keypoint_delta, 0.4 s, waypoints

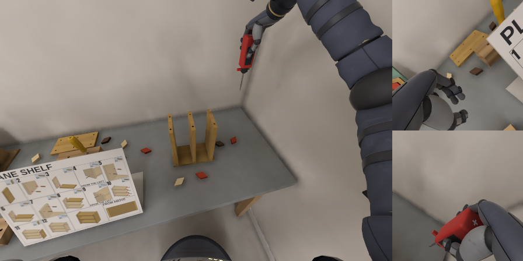R 198 187 572, 0 100 0, -25 0 97, 34, tips 25 29 122, 23 79 125, 4 78 125, -12 65 120, -27 73 109. L -767 489 172, 0 100 0, 5 0 -100, 16, tips 15 -31 124, 24 -62 126, 6 -62 125, -10 -40 66, -21 -39 60. Base. Head 0 47. Camera 670, 0 73 68, 100 0 0

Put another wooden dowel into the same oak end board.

R500499499496500516504499486t501546472i498464489m501488497r500500500l500500500 L471565425507500497491500504t500500500i500500500m500500500r500500500l501500500 B500500501
